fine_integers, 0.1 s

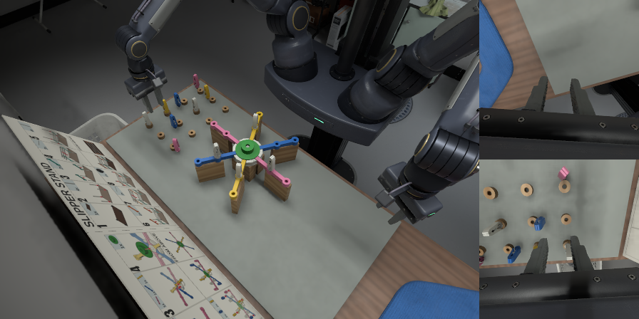R 544 -336 161, 0 0 -100, 100 1 0, 32. L 395 378 210, 0 0 -100, -40 -92 0, 32. Base. Camera 814 332 817, -39 -41 -83, -70 71 -2
54375,-33554,16072,-22107,-22281,-58,3187,39527,37813,20954,30727,-6457,30,3240,0,0,0

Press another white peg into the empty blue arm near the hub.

55547,-38861,13385,-22157,-22302,-48,3187,39524,37792,20963,30725,-6456,26,3240,1,2,1
